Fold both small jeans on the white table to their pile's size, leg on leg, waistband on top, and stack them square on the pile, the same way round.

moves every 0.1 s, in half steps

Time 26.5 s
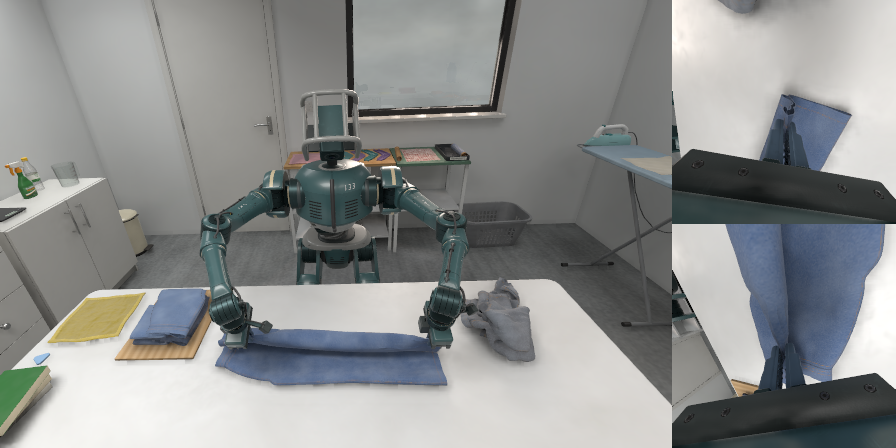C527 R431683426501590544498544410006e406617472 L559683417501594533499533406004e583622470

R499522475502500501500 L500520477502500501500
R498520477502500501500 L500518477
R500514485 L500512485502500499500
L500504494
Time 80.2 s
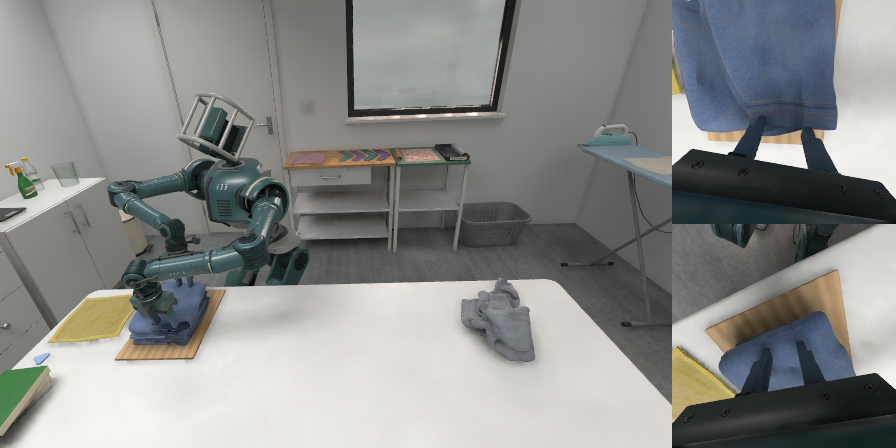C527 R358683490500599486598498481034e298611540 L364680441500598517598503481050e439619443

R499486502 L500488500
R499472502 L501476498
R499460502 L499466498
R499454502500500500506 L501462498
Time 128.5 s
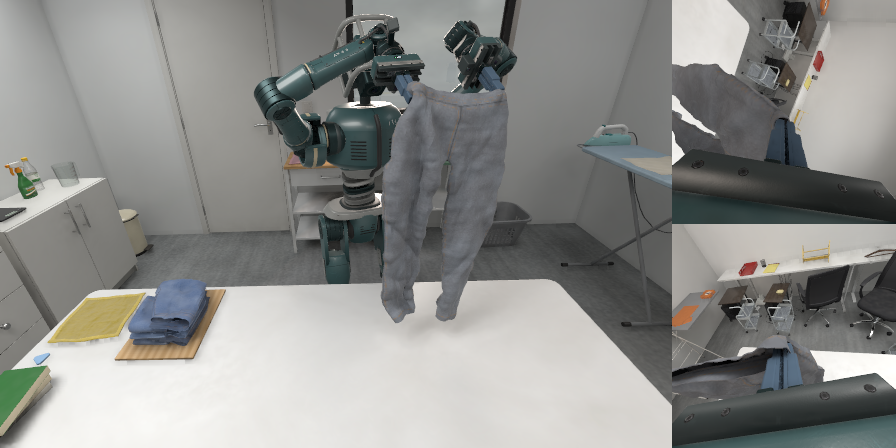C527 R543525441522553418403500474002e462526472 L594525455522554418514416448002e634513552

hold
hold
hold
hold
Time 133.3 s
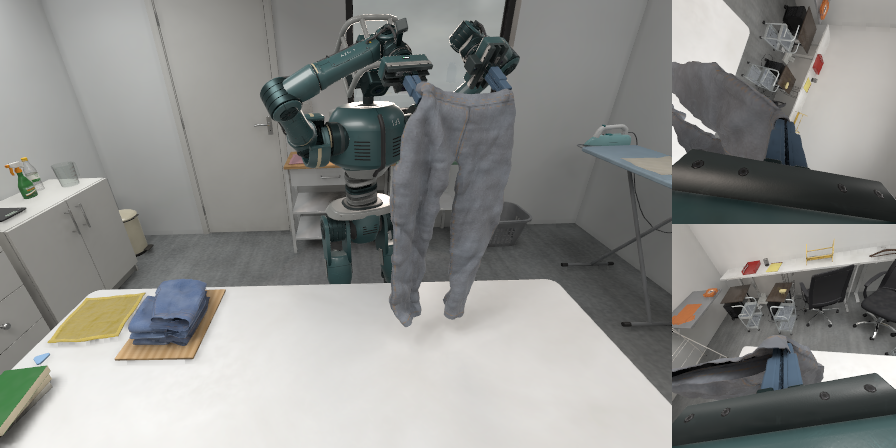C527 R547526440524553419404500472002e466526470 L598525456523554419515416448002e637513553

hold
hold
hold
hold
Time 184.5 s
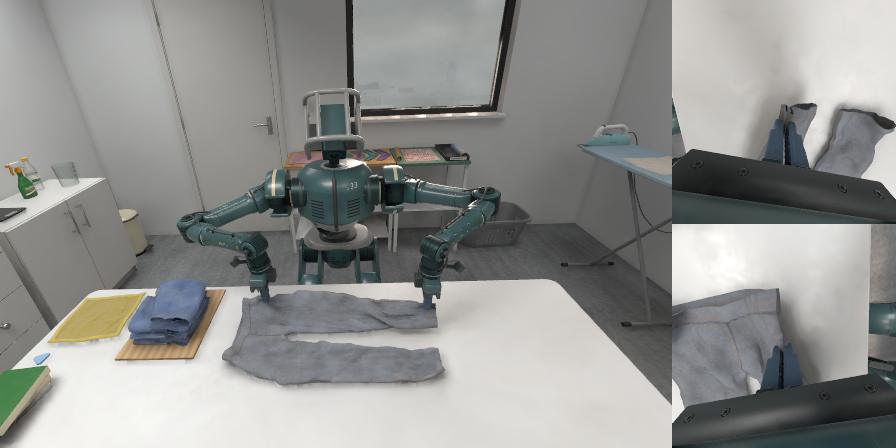C527 R437680464500600507505493600003e374630503 L564679449500600503488503401005e619615499

R498468462508502500500 L499466475506500500500e485482479
R496472460510502501500 L497468472508498500500
R495474457512500501500 L496470468508496500500
R496480453513500499500 L498472462508496500500
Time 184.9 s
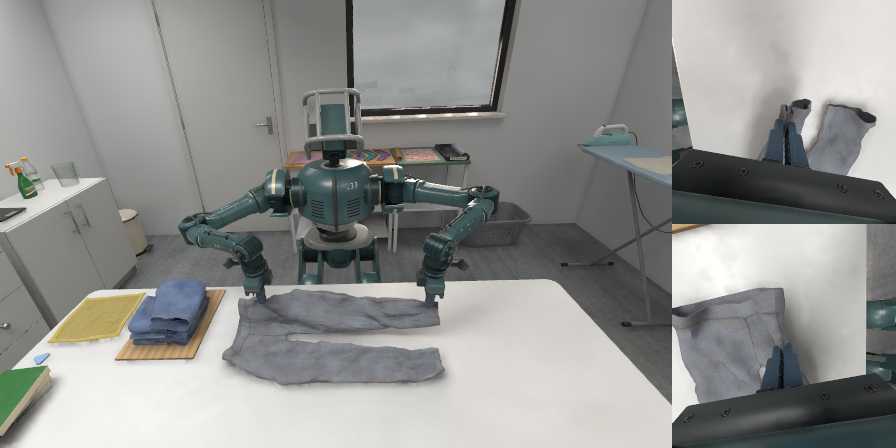C527 R436674455500599515505485599003e378629497 L564673443500600509490509401005e615612494

R497482451513502499500 L497474456508498500500
R495486449512502501500e529482462 L496480453509498498500
R495490449512502501500e531474461 L496488455509496498500
R496494447512502501500e533476463 L497494451511496499500
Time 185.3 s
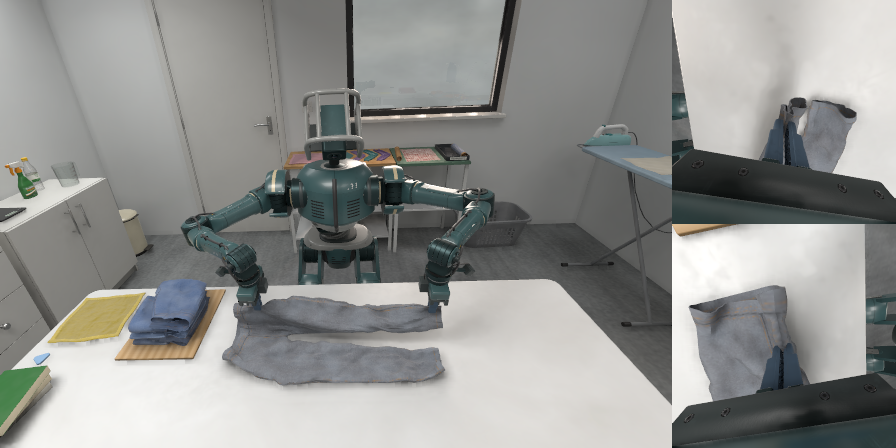C527 R435671445500597524507476597003e384626489 L563669433500599516492516402005e608610487

R495500449515502500500e537474462 L497498449511498499500
R497506451515502500500e539476465 L496504453511498499500
R497506456512502501500e540478465 L496508462510498501500
R497508466510502501500 L497510472508498500500
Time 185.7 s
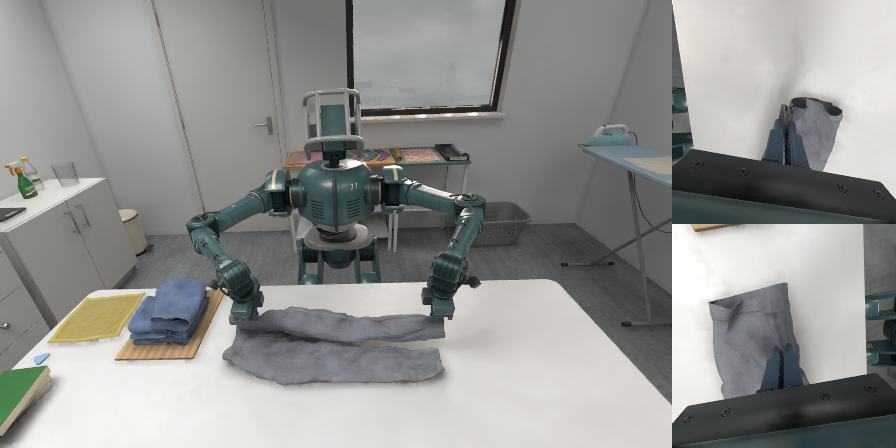C527 R434672435500594534509466594003e392621481 L562670424500597524493524403005e599611478

R497510472508502502500 L497514479506498500500
R497514479506502502500 L498516485504498499500
R498516483506500502500 L499524489504498499500
R497520489506500500500 L500528494504498499500e484510490
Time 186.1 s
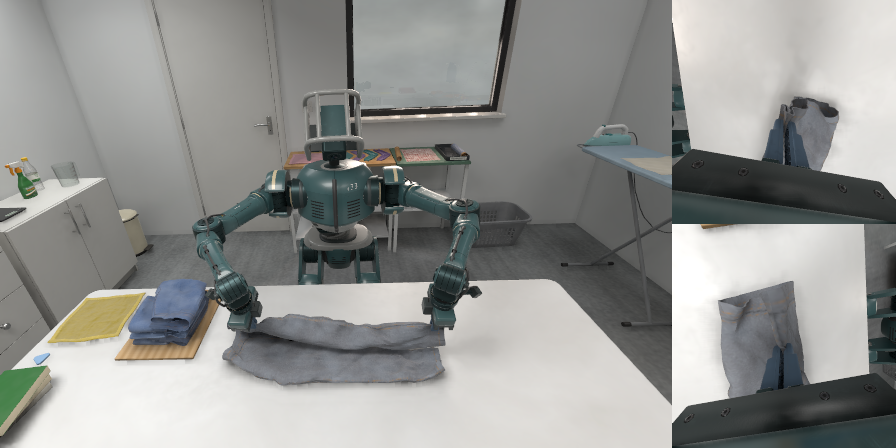C527 R434675431500592539509462592003e398622477 L561674421500596528494528404005e594614475

R498520493506502500500 L501528496504498499500e486510490
R499514496 L501518498e491506494
hold
hold
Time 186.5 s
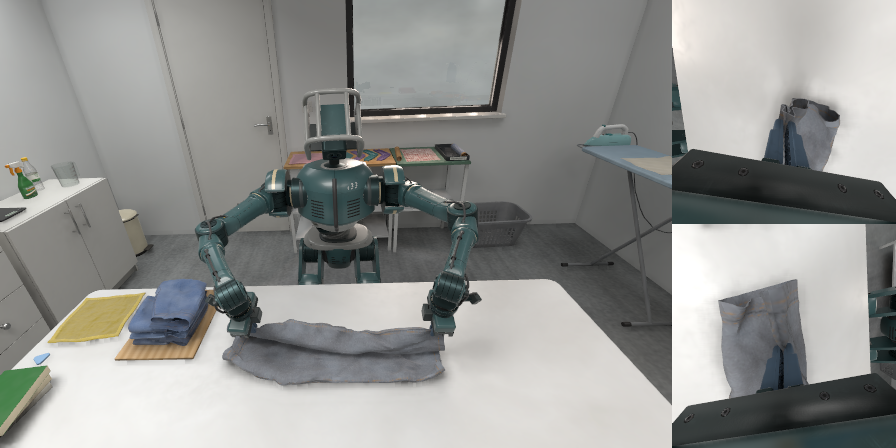C527 R434677430501591541510460591003e401623476 L561677421500596529495529404005e592615474

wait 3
L500500500
hold
hold
R499502496 L501506511
R500506494 L501512521502500501500
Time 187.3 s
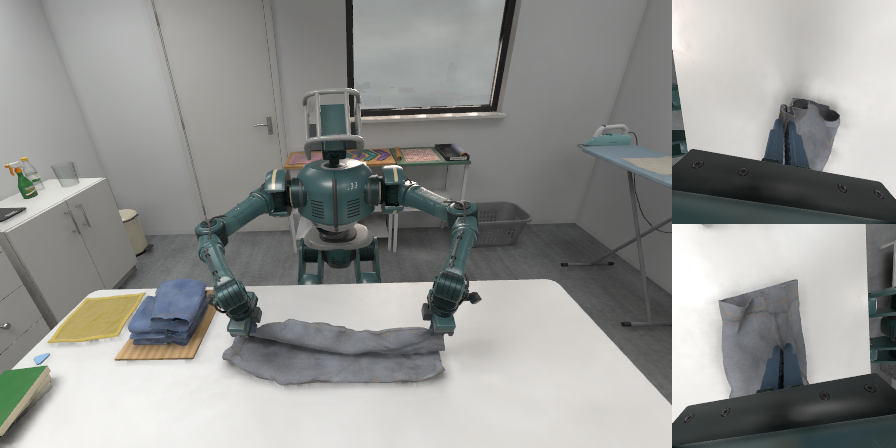C527 R433677430501592540510460591003e401623476 L561678422500596529495529404005e593615474

R500508492 L501516521
R501510490 L500516515502500499500
R499510487 L501514511502500499500
R500510485 L500514506
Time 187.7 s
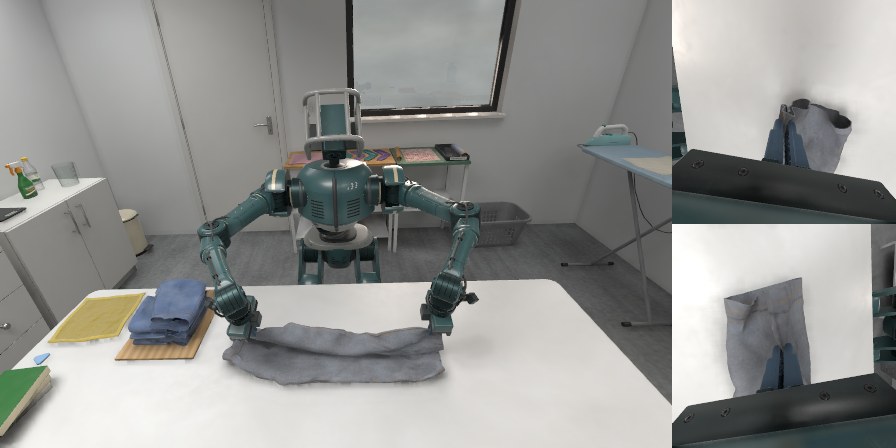C527 R433679428501591540510460591003e403624474 L562681425501595530495530405005e595616475

R500512484 L501512498502500501500
R501514482 L498510491502498501500
R497516479498502501500 L498508483502498499500
R497516479 L498508477
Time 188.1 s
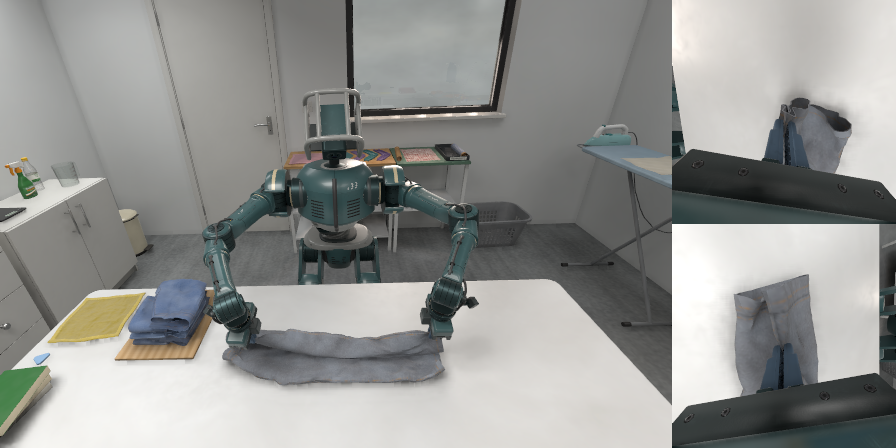C527 R433682424501592540511460591003e407625472 L561683424500595532496532405005e593618474

R497516479 L499510475
R499516479 L499510475502498501500
R499514481498500501500 L499510475
R496514482496500501500 L498510477500498500500
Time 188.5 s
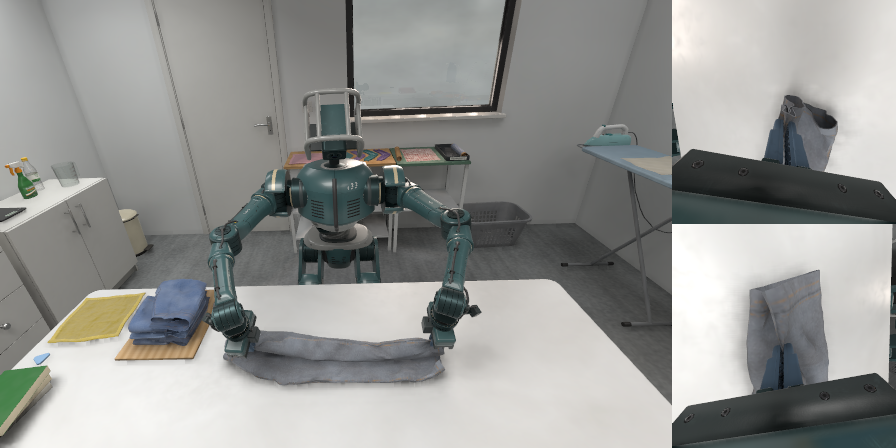C527 R433685420500592539511461591003e413626470 L561685418500594533497533406005e586620471

R496516482494502500500 L497510479
R498516483494502500500 L498512477499498498500
R500514485496500501500 L498512477
R499512487496500501500 L497512479
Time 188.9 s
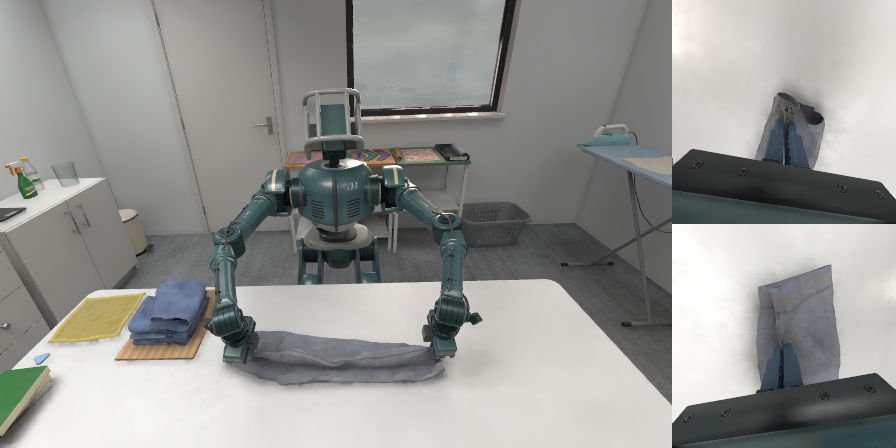C527 R432688416500593536512465593003e415628470 L561688414501595533498533405005e579623468

R498508491 L499508487
R497502495498500499500
hold
R500500500
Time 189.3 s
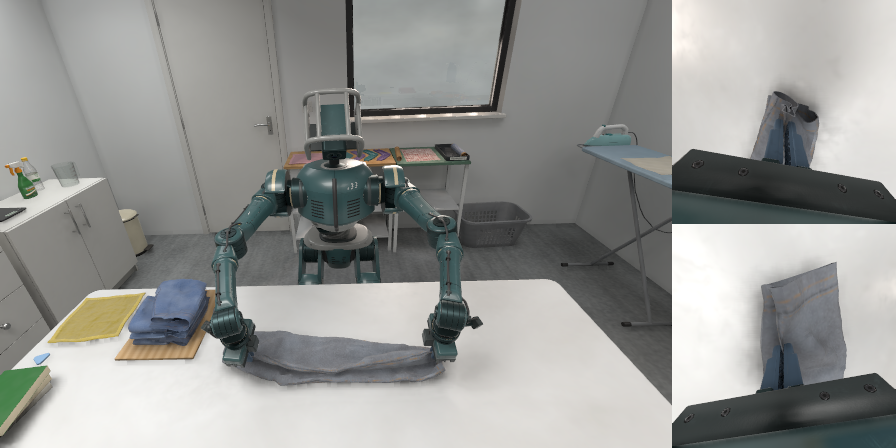C527 R432689415500594534512466593003e416628469 L560689412501595532498532405005e576624467

hold
hold
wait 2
R500500492496500499500 L500500494
R498502485492500500500 L501502490498498501500
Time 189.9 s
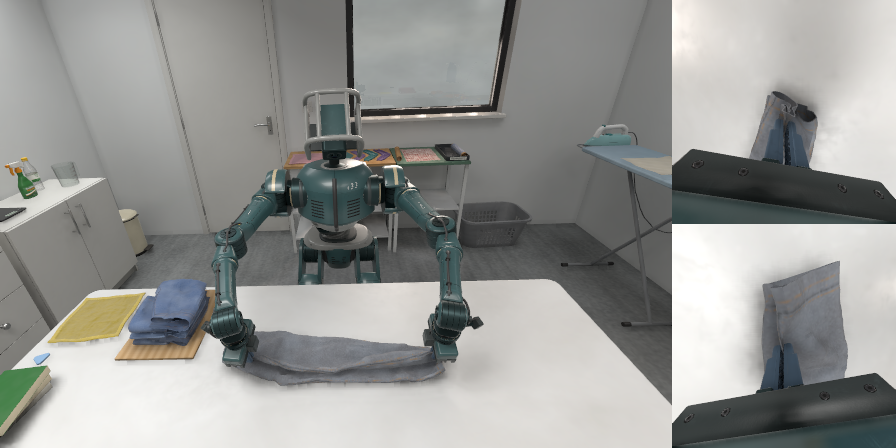C527 R432689414501595533512468594003e416628469 L561689411501595532498532405005e575624467

R499504481491500502500 L499504487496500501500
R499504481491500502510 L500504485494500500510
R499502479490498499500 L498504483492500500507
R499500481490498499516 L500502484490500499512
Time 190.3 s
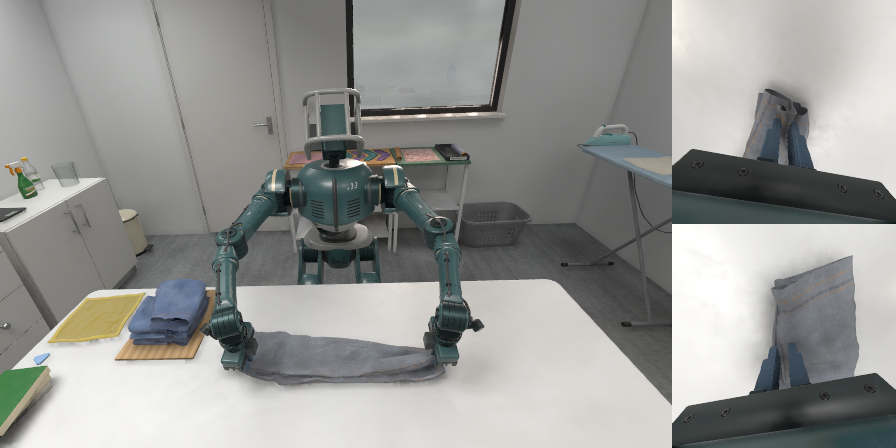C527 R432690410500597526511474596017e417628469 L560690408500596527499527404012e573624466

R501500482490498499500 L500502484490500499500
R501500482490498499516 L501502482490500499518
R500500484490498499500 L499502481492500500500
R500500484490498499516 L499502481492500500513
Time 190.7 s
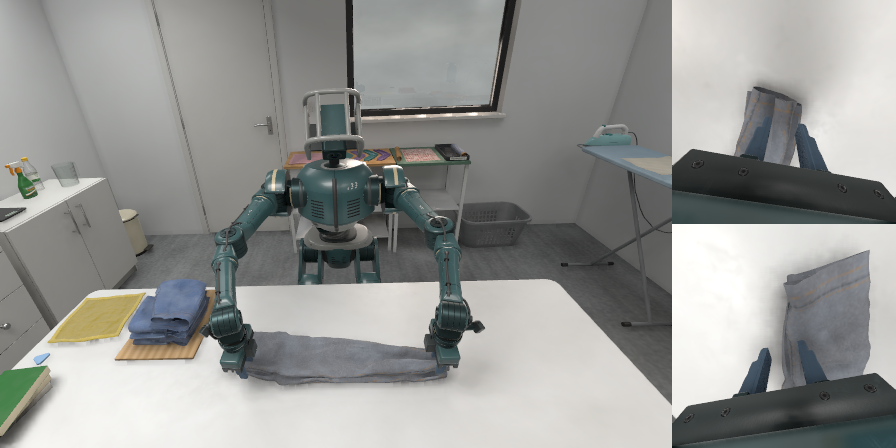C527 R432690407500598519510481598042e417628469 L560690405500598521499521402038e573624466

R500500485490498499500 L499502481490500499500
R499500487490498499500 L499502479489500501500
R499496489492496500500 L500500477489500501500
R499494489492494500500 L500500475487500501500
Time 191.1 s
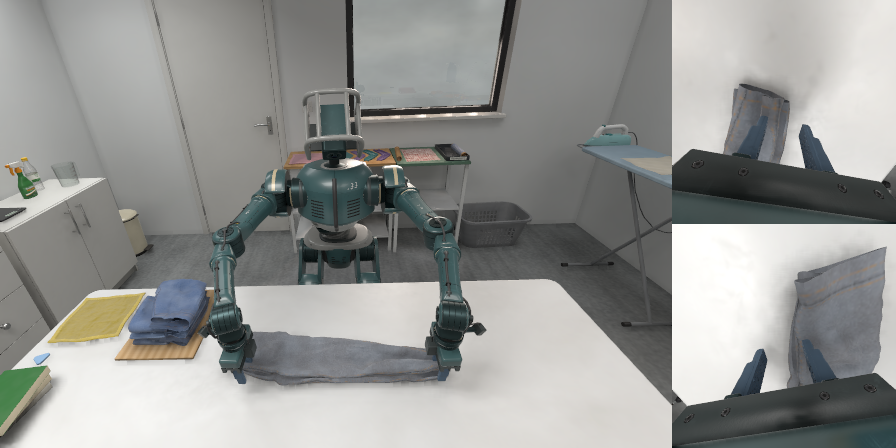C527 R432689404500599513507487599050e415627470 L560690400500599514499514401045e573624466

R501490490492494500500 L500500475487500501500
R500486492492494500500 L500498475487500501500
R500482494492494500500 L499498479486500498500e510490501
R499480496492492500500 L498498483488500499500e520486503
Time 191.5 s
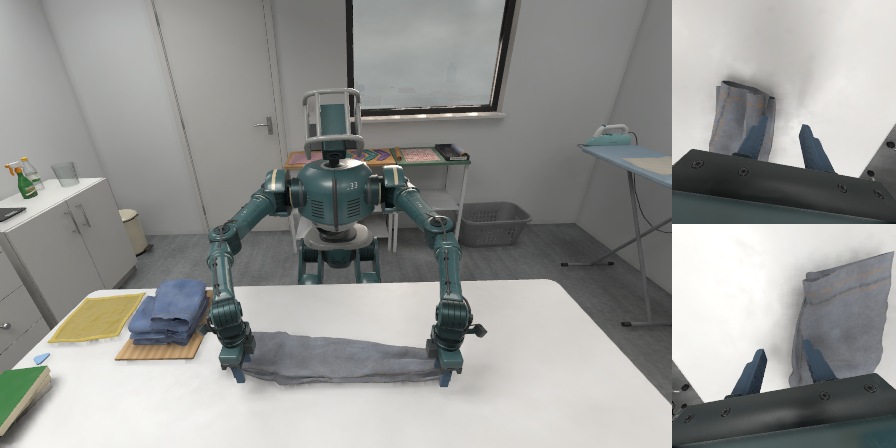C527 R432686402500600507503493600050e412626471 L560690395500600504498504400045e573623466

R500476500494488498500e479484509 L500492492492498500500
R497474505496484499500e477476508 L500486500496496501503e519490505
R494464513496482499500 L499470504498494501500e521484506
R492466523496482499500 L502468509500494500504
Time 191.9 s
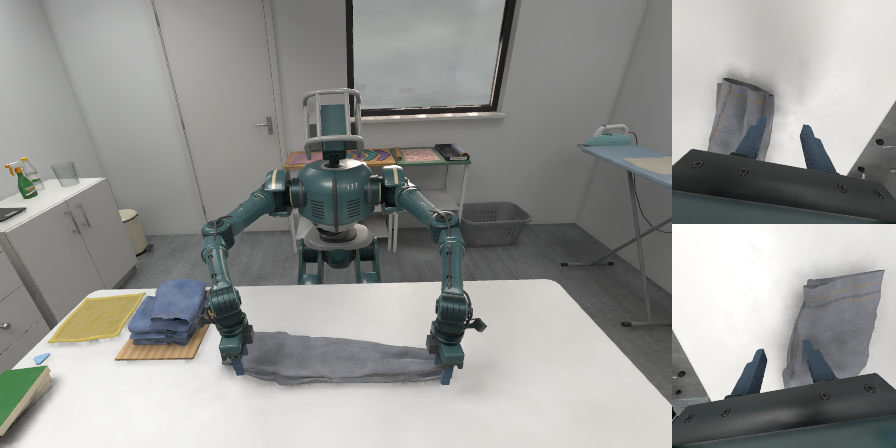C527 R431680404500600503491497600050e407622472 L560686395500600501502501400049e577620467

R489458526496482499500 L499452510500494500500
R487454532496482499500 L500442515498494499500
R488448538498482499500 L501436519498494499500
R487450540498484499500 L501438521500494500500
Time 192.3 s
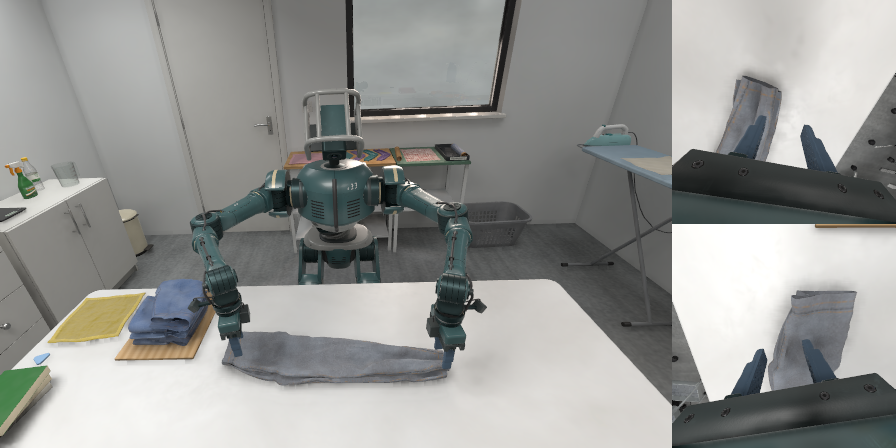C527 R429671411500600501478499598050e397618478 L560674399500600500506500400049e583614470

R491466527498490499500 L500460515
hold
hold
L500500500
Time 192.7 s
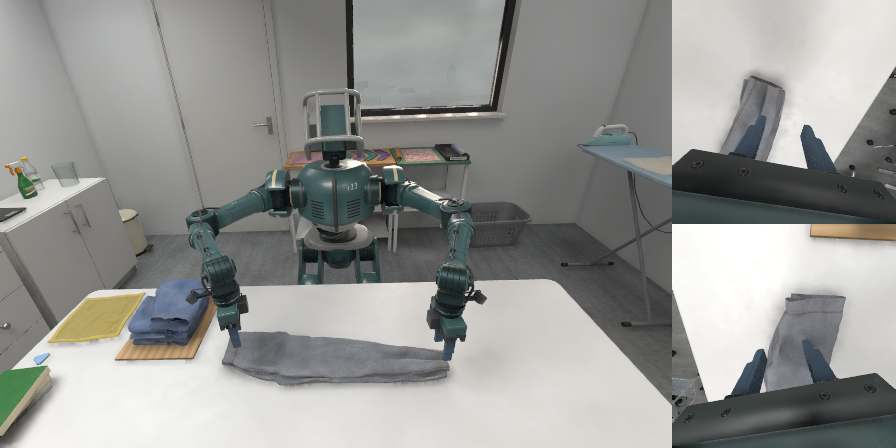C527 R428668413500600500476500597050e393617480 L560670400500600500507500400049e586612471

hold
R499500502500498500500 L499500502500496500500
R492502508500486500500 L503504505500484500500
R482506514498474499500 L507504512501470502500e516494509
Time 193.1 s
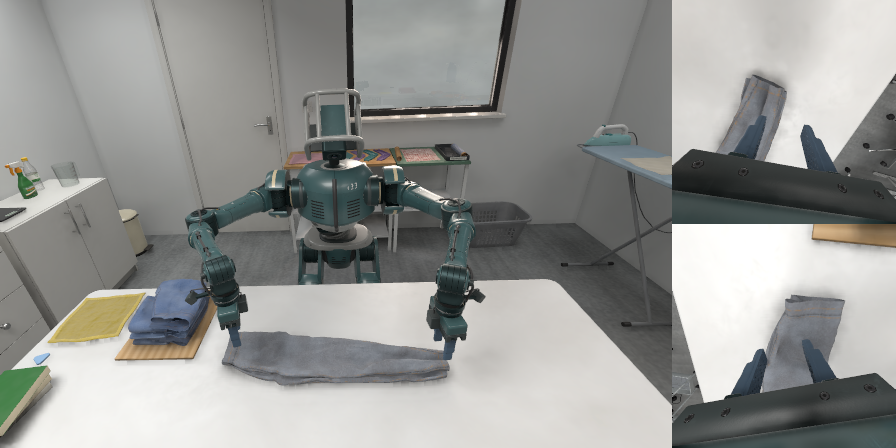C527 R427668414500600500469500595050e393617481 L561671401500600500514500401049e586612471

R479508517499468498500 L508504517501464502500
R479508517499466498500 L506506516501462502500
R481510516499466498500 L505510514501462502500
R481510516497466497500 L507510514501462502500
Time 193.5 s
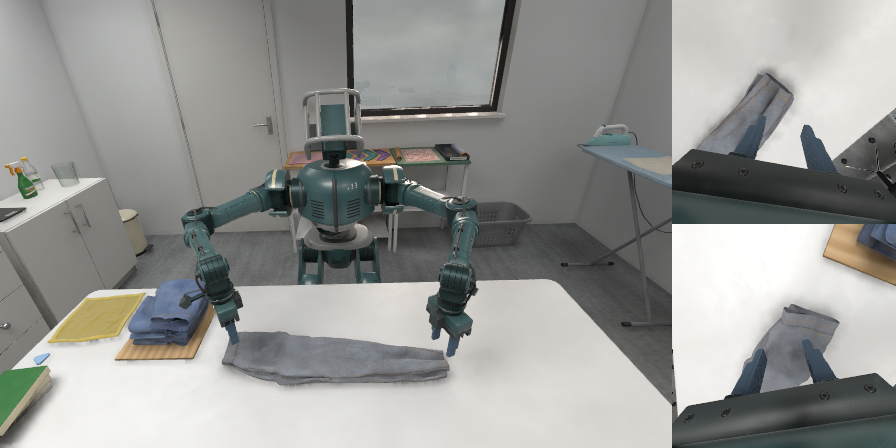C527 R422670418502600499447502585050e388618485 L562672404498600501541502409049e591611473

R483510516499466498500 L507510514501462502500
R484512514499468498500e481498518 L505510514503462503500
R484514512499468498500 L505512512503462503500
R484514512499466498500 L506514510501462502503
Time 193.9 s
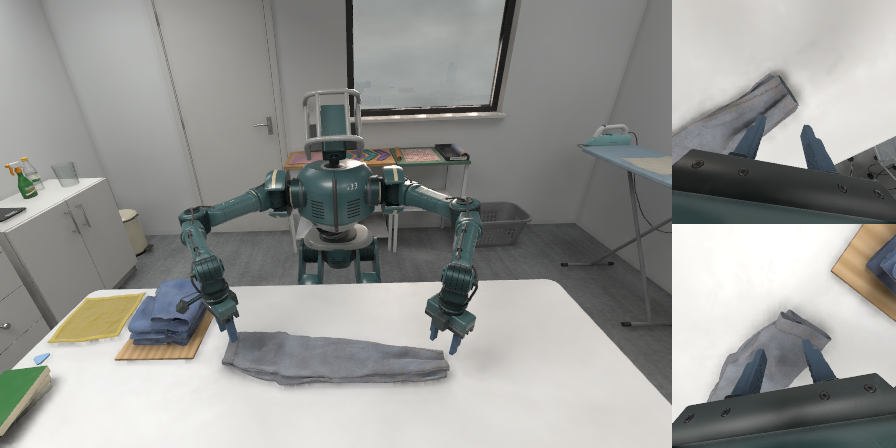C527 R419673420504600499429504570050e384618489 L563674406495600502564504423049e594612475

R486516513499466498500 L506514510502462501500e512496509
R488516513499468498500 L503514511502464501500
R489516511499468498500 L504514509501464502500
R491518512499466498500 L504516509501462502500
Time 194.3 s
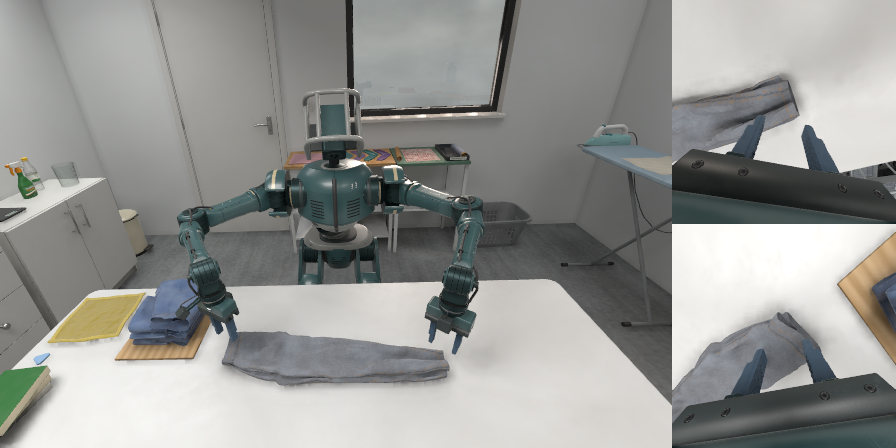C527 R416676423506600499414506550050e381620492 L564677409494600501582506443052e597612477

R491518510499466498500 L504516507501462502500
R491518510499466498497 L500516506501462502500
R492518508497468497500 L503516505501462502500
R494518507497468497500 L503516505501464502500
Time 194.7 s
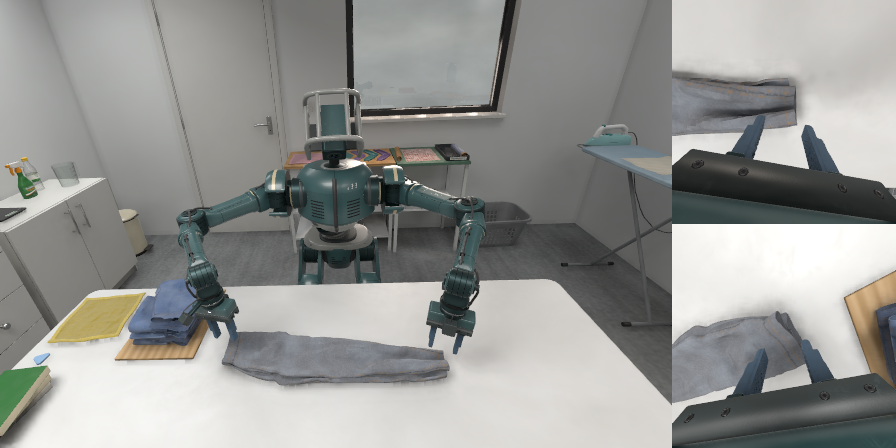C527 R415680425508600499404508528047e379622494 L565681410492600500595508468052e599614478

R494520507499472498500 L501518504501470502500
R497522505499478498500 L501520504503474503500
R497524505499482498500 L501522504504476501500
R497526505498482499500 L501522504502478501500e500500500
